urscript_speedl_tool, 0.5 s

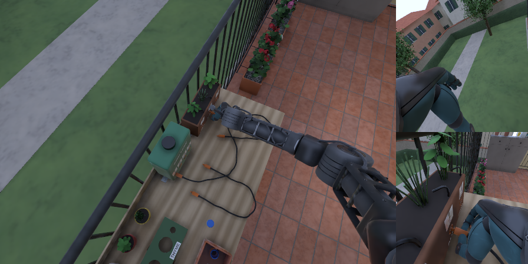R 76 814 451, -47 88 9, 47 17 86, 0, tips 17 36 105, 18 57 108, 7 45 63, -10 43 56. L -445 134 186, 0 100 0, 33 0 -95, 96, tips 15 12 123, 21 -106 124, 4 -106 125, -13 -107 122. Base. Head -19 66. Camera 851, 0 91 41, 100 0 0

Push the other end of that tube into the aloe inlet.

speedl(in_tool([0.027, -0.001, 0.001, -0.11, 0.19, 0.15]), a=5) # right
rq_move(255) # right
set_thumb([0.000, 0.000, 0.000]) # right
set_index([0.000, 0.000, 0.000]) # right
set_middle([0.000, 0.000, 0.000]) # right
set_ring([0.000, 0.000, 0.000]) # right
speedl(in_tool([0.000, 0.000, 0.000, 0.00, 0.00, 0.00]), a=5) # left
rq_move(0) # left
set_thumb([0.000, 0.000, 0.000]) # left
set_index([0.000, 0.000, 0.000]) # left
set_middle([0.000, 0.000, 0.000]) # left
set_ring([0.000, 0.000, 0.000]) # left
set_base([0.000, 0.000, 0.000])
set_head([0.00, 0.00])
